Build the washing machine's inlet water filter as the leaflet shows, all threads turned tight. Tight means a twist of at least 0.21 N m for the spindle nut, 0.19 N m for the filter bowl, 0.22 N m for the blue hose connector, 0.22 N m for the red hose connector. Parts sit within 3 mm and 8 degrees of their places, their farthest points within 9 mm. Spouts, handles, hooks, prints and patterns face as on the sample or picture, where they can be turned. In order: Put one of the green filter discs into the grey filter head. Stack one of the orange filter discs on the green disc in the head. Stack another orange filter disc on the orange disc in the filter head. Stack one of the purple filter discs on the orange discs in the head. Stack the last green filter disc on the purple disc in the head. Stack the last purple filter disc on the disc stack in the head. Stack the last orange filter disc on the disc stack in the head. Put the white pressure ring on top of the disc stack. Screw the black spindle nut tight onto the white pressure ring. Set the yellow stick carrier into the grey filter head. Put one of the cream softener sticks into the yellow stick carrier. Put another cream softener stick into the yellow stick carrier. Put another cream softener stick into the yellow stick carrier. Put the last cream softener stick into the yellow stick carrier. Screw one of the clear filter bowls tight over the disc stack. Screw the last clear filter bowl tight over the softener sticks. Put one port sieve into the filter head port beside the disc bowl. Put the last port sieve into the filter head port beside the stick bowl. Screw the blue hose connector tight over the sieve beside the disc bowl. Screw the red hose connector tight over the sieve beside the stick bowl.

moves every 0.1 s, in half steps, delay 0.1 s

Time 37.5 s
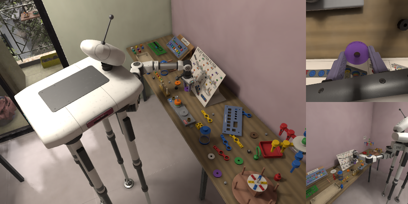C545 R535817592500600500447500585045e445754586

R446446423498512500500
R442452417498512500500
R444454417498512502500
R446462419498512502500
R452474429498512502500
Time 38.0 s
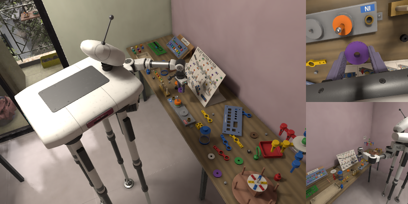C545 R521801572501600501457500590045e431746587

R471502457
R490526484500502500500
R500524498
hold
R500502500
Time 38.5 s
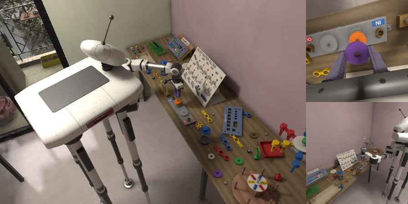C545 R514802562500600501462500592045e427746586

hold
hold
hold
R500508502
R502516504498500500500
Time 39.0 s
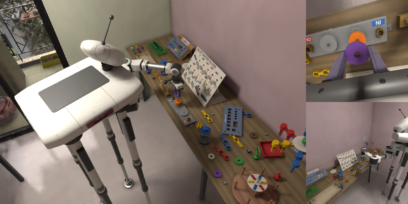C545 R514802562500600501462500592045e427746586

R502522504
R500522500
R500524500
R500528500
R500542500
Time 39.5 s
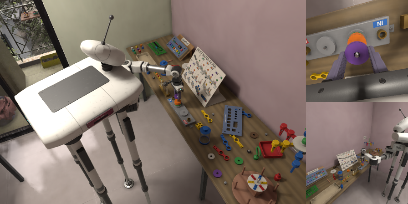C545 R514808562500600500462501592045e427749586

R500552500e504532498
R500546500
R500532500
R498516500
hold
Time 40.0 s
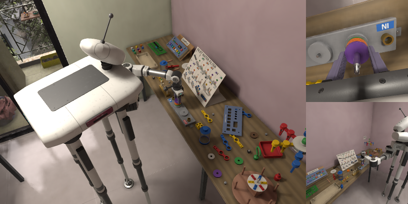C545 R514819562500600500462500592045e427755586

hold
R500502500500502502519
hold
R500502500500500500500
hold
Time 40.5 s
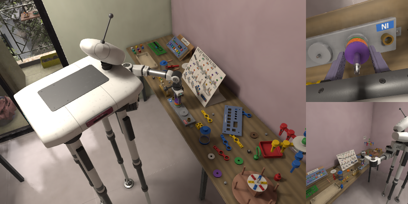C545 R514819562500600500462500593056e427755586

hold
hold
R500488500
R500464500
R500438500
R500420500
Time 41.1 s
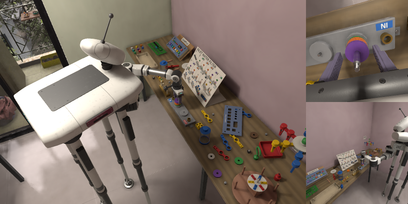C545 R514816562500600500462500593064e427754586

R508412488
R519412469
R539434443
R558474416
R567502400
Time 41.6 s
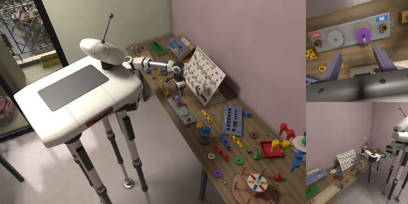C545 R518794556500600500462500593064e434742587

R571510396e616504489
R571510396
R569508396
R569508396
R569508396
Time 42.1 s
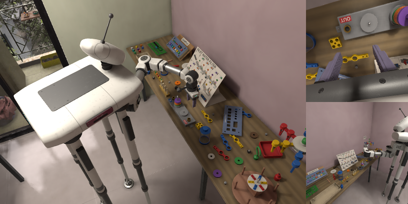C545 R537795528499600500462499593064e465741582

R569508396
R571508396
R571510396
R569508398498500498500
R569508398
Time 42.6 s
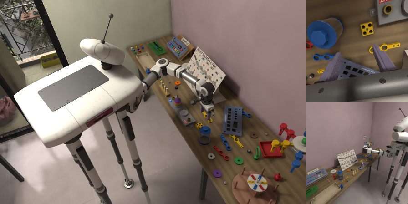C545 R556798500499600501462499593064e495740565

R569508396
R569508396
R569508398500500498500
R569508398
R571508398
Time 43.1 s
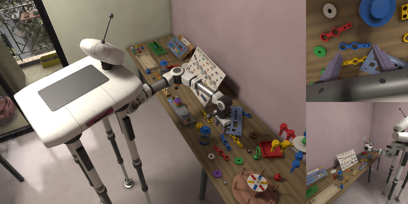C545 R575800471499600500462500593064e516741540

R571508398
R571510398
R564530410
R550564429
R533594457
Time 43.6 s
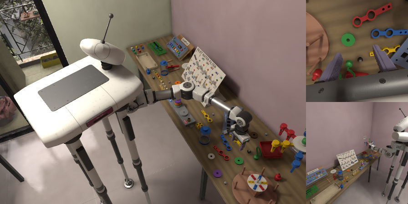C545 R593804444499600500462500593064e527745505

R516610484
R506600500
R502574502
R502542502
R500518502
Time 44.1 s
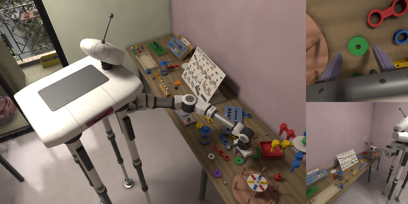C545 R598829438500600500462500592064e527757493

R500504502
hold
hold
R500510502
R500520502
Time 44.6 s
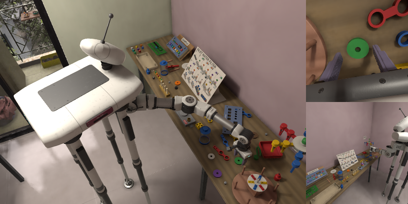C545 R598831438500600500462500593064e527759493

R500526502
R500522502502502500500
R498514500
R498504500500500500500
R500500500
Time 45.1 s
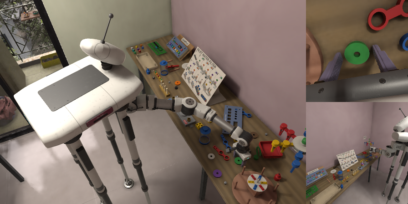C545 R597836438500600501463499593064e527761492

R500500500500500500475
hold
R500500500
hold
hold
hold
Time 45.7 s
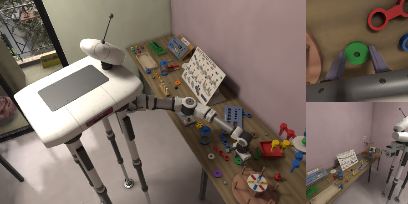C545 R597836439500600501463499593048e527761492

hold
hold
R500476500
R500446500
R500412500
R498390500
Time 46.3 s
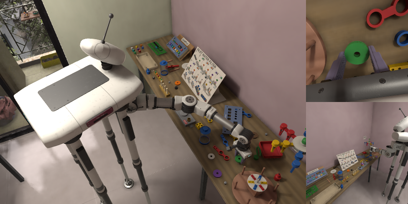C545 R597828438500600501463499593048e527758493

R496378506
R490382514
R471402541
R452430569e485468610
R438464594
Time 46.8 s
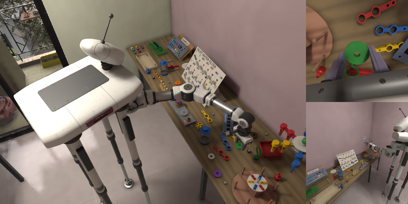C545 R593799445501600501463499593048e527743503

R433488602
R431500604
R429502606
R429502606
R429502606
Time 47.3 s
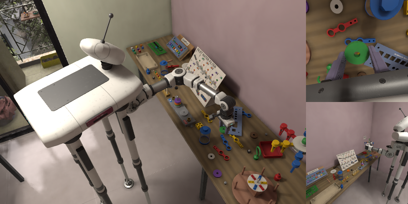C545 R575796472501600501463500593048e517740537

R429502606
R429502606
R431502606
R431502606
R429502604e402510573
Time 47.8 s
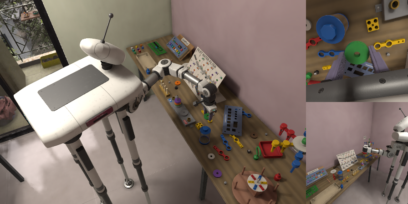C545 R556795501501600501463500593048e496739564

R429502604
R431500606
R431500606
R429500604
R429500604
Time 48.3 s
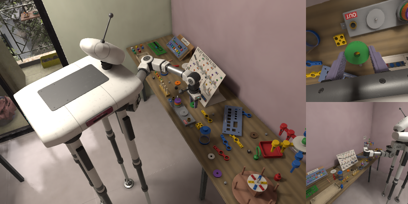C545 R537796529501600500463500593048e467741582

R431500606
R431500606e388510511
R431500602e394514503
R436504592
R461522559
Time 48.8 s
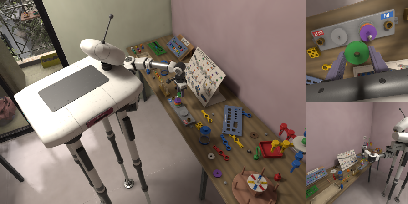C545 R518796557501600500463500593048e435743587

R487540522
R500530502
hold
R500500498
R500500500
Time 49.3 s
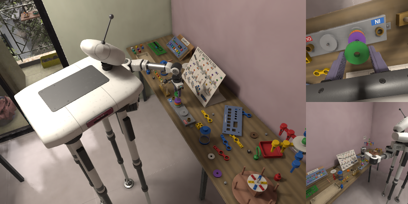C545 R514801562501600500463500593048e427747586

R500502500
R500510500500498502500
R498516500
R500520500
R500522500
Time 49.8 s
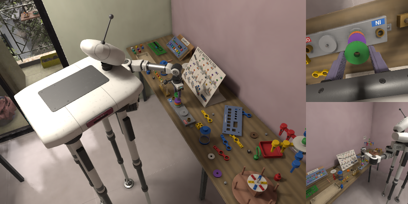C545 R514804562500600500462500593048e427747586

R500522500
R498524500
R500534500
R500544500
R500540500
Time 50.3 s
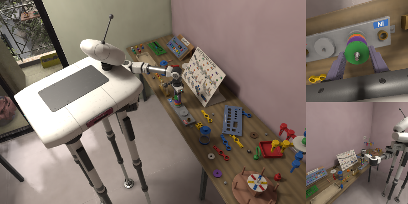C545 R514812562500600500462500593048e427751586

R500526500
R500512500
hold
hold
R498504500500500500516
hold
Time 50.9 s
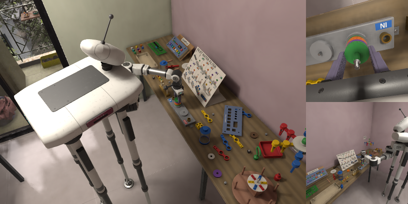C545 R514816562500600500462500593047e427753586

hold
hold
R500502500
hold
R500486500
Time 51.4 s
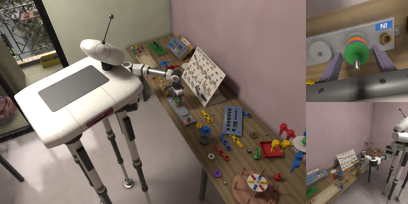C545 R514817562500600500462500592063e427754586

R500464500
R500438500
R502414498
R509420474e518464502
R524448431e552478503
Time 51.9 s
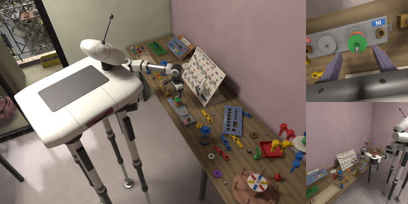C545 R514802562500600501462499592063e427747586

R535476399
R539494385
R539500381
R541500381
R541500381
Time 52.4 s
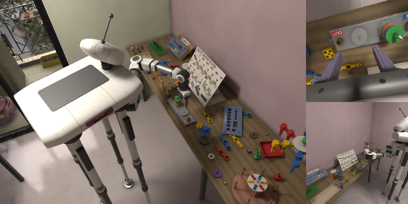C545 R524797534500600501462499592063e448742586

R539502381
R539502381
R539502383
R541500383
R541500381498500498500e606502431
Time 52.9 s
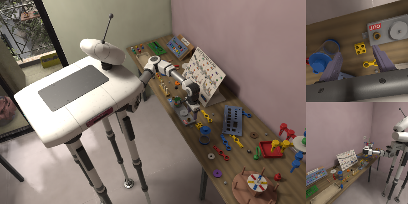C545 R534797501499600501462498592063e479739576

R539500381e598506427
R539502383
R539500383498500500500
R539500383
R539500383
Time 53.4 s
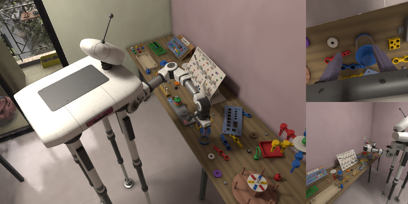C545 R545797469499600501462499592063e506739554

R539500383
R539500383500500498503
R541500383
R541508385
R539522389
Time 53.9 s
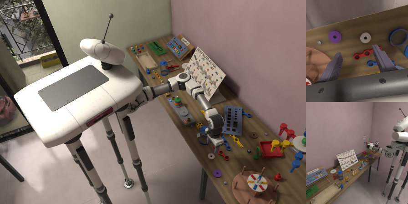C545 R556798437499600501462499592065e523739524

R532552409
R521588443
R513610474
R506616494
R502600502
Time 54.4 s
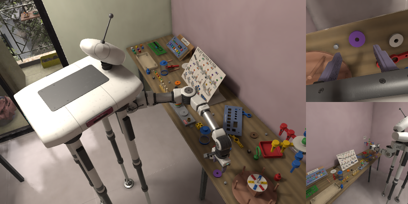C545 R562818419499600501462499592066e527748502

R500572502
R500542500
R500516500
R500504502
hold
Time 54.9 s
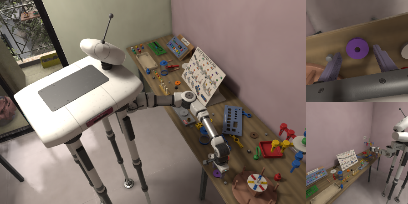C545 R561832419500600501462499592066e527756501

hold
R500508500
R498516500
R496520500498502500500
R498518500
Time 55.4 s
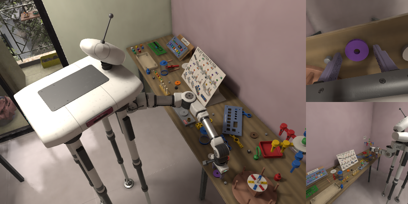C545 R561834420500600500462500592066e527757501

hold
hold
R500500500500500500472
hold
hold
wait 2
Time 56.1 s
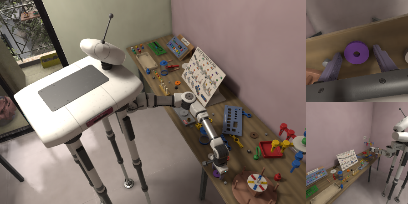C545 R561836420500600500462500593061e527759501

hold
hold
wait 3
R500476500
R500448500
R500414500
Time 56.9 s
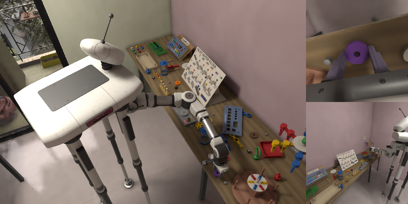C545 R561832420500600500462500593047e527758502

R498390500e502448508
R498376506
R492380518
R483404550
R472432583
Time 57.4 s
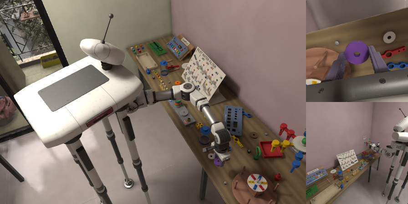C545 R560803423500600500463501593047e527743506

R465464607
R463490617
R461502621e457506615
R459504621
R459502621
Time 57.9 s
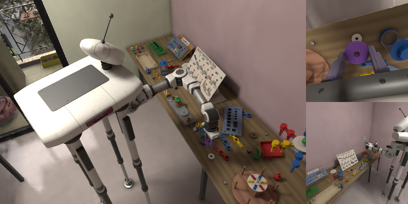C545 R550796452501600499463501593047e519738534

R461502621
R461502623
R459502623
R459502621
R461500621
